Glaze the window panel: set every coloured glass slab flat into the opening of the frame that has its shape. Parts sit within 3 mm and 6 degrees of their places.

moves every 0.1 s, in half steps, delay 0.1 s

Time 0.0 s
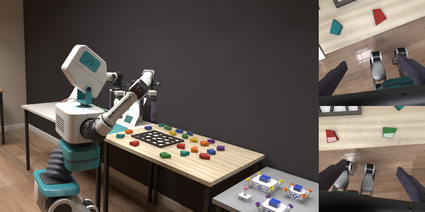C511 R487599673500600500555500416128e478545600 L434609717500600500555500416128e371554756

hold
R500494500 L500494500
R500482500e500482500 L500482500e500482500
R500464500e500464500 L500464500e500464500
R500452500e499456502 L500452500e500456500
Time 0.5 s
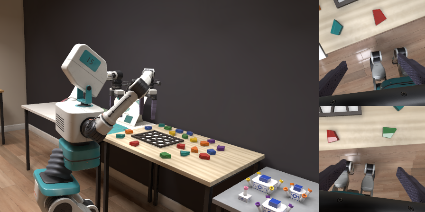C511 R487595673500600500555500416128e478541600 L434605717500600500555500416128e371550756

R500450500e499458502 L500450500e501456498
R500454500e499458502 L500454500e501458498
R500462500e500460500 L500462500e500460500
R500466500e501460498 L500468500e499462502
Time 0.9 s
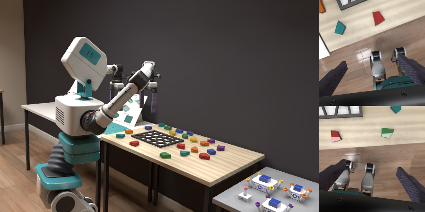C511 R487585673500600500555500416128e478532600 L434594717500600500555500416128e371541756

R500476500e503464497 L500478500e498466504
hold
hold
hold
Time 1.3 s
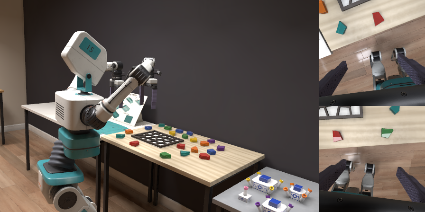C511 R487582673500600500555500416128e479528600 L434592717500600500555500416128e371536756

L500496500
hold
R500502500500500500460
R504508500500502500460
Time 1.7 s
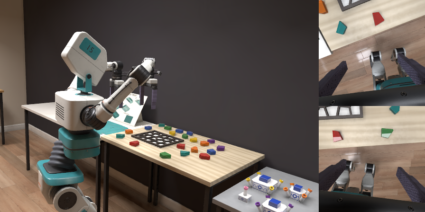C511 R487582673500600500555500416128e479528600 L434592717500600500555500416128e371536756

R513524501500504500460
R523550501500510500500
R536574502500514500460
R545590501500518500476e524526499
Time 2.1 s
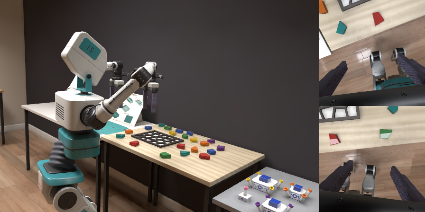C511 R492592674500600500549500413087e482532600 L434591717500600500555500416128e371536756

R549600501500520500500e525528502
R549602501500520500500e528534505 L500500500
R549604501500520500500e529538508
R550602503501520498500e528540511
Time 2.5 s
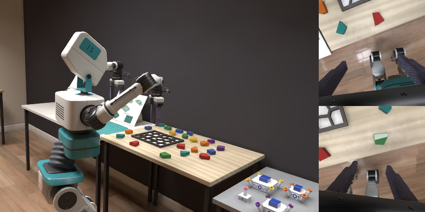C511 R502612674499600499537500407072e487537600 L434592717500600500555500416128e371536756

R550602503501520498500e532550511
R550602503501520498500e537562511
R549600502501520498500e532560513
R542594502503518499500e525556512
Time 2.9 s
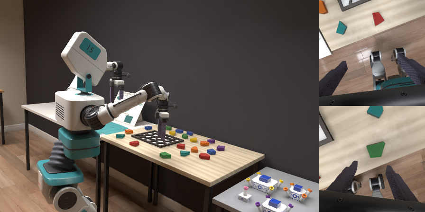C511 R514637675500600499520499402072e496551604 L434592717500600500555500416128e371536756

R532580500502512501500e523556507
R520558499500508500500e516542504
R509534499501504498500
R502514501
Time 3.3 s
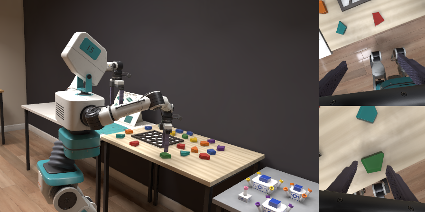C511 R519650675499600500514500401072e499560606 L434592717500600500555500416128e371536756

hold
hold
R501510503
R501520503
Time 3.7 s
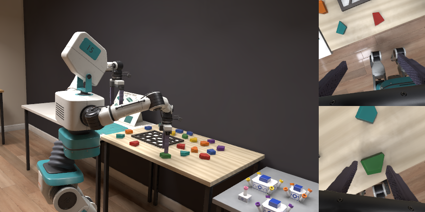C511 R519651675500600500514500401072e499560606 L434592717500600500555500416128e371536756

R501526503
R501524503
R500520500
R500514500
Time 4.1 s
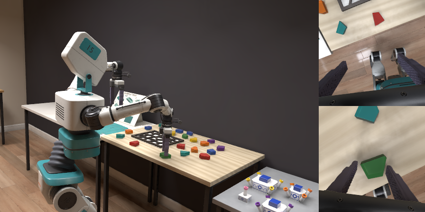C511 R519657675500600500514500401072e500563607 L434592717500600500555500416128e371536756

hold
R500502500
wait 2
R500500500500500500482 L496502505
R500496500 L488506513500498500500
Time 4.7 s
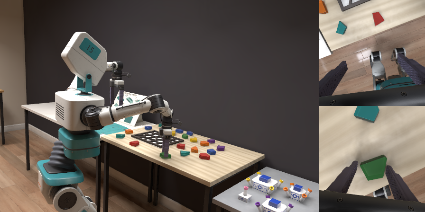C511 R519658675500600500514500401072e500564607 L434592717500600500555500416128e371536756

R500478500 L472516532500492500500
R497458501 L455524553500488500500
R493434506500504500500 L442530569500486500500e429542532
R486416514500510500500 L436536578500484500500e419550530
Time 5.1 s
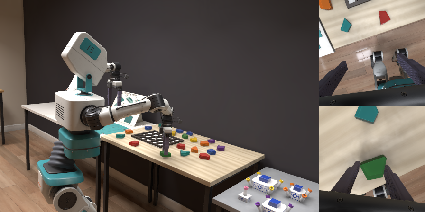C511 R519654675500600500514500401061e499562606 L428595724500600500559500419128e364541760

R469422535500526500492 L434536579500482500500
R447440556500542500500 L432536578502484501500
R430466571498554499500e469466565 L438534572501486503500
R423482579500560500500e465472574 L450530560501488503500
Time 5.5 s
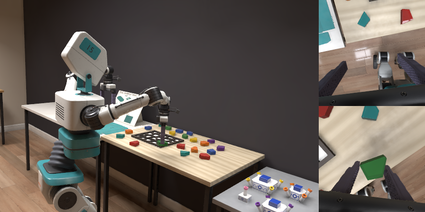C511 R510637684500600500489500401061e494552615 L412604742500600500569499428128e342558767

R429496575500558500500e467484571 L467520538502490501500
R440502562502550501500e470490559 L484512519
R462504541502532501500
R481502520502516501500
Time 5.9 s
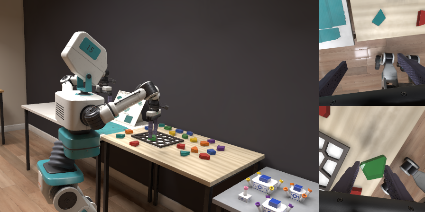C511 R497636698500600499454500411061e488549626 L406607750500600500573500432128e336563767

R493500508
L500500500
R500500500500500500500
hold
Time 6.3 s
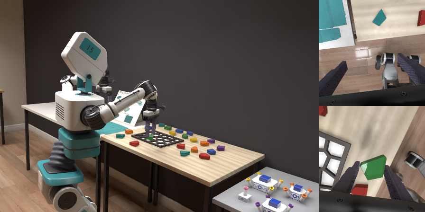C511 R494636701500600500448500415061e487549628 L406608750500600500573500432128e337563767

B500500499
B503500493
B509500482
B517500469
R503500499 L504500500 B523499456
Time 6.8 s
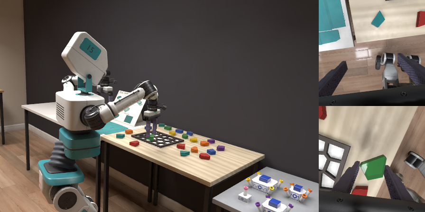C511 R496636699500600500446500416061e488549627 L409608750500600500572500430128e341564769

R503500497 B528498445
B532498437
L503500499 B535498431
B537498427
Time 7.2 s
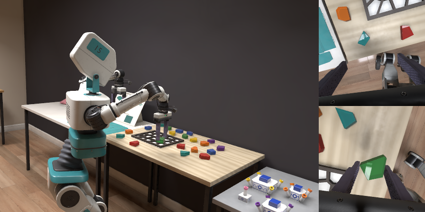C511 R515636685500600500433500426061e495549615 L437607750500600500560500420128e373563780

B538497425
B537497425
B536497429
B533498435
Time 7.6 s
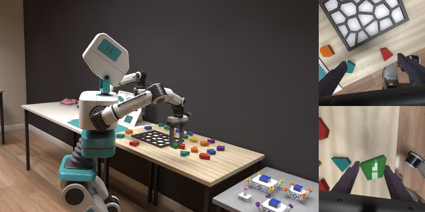C511 R537637661500600500418500443061e501549598 L476608742500600500540500408128e420563786

B529499443
B524499452
B518499463
L497500501 B512499476
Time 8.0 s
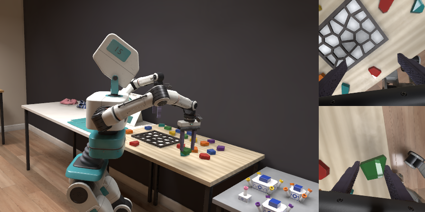C511 R551637638500600500409500459061e504549581 L507608729500600500522500402128e462563782

R499498502 B505500489
R498498504 L497500503 B501500500
B500500508
R499498502 B500500513
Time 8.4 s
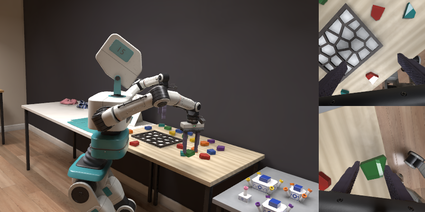C511 R553637634500600500407500462061e504550580 L511608726500600500519500402128e465563781

B501500519
B501500524
L499500502 B501500530
B502501535
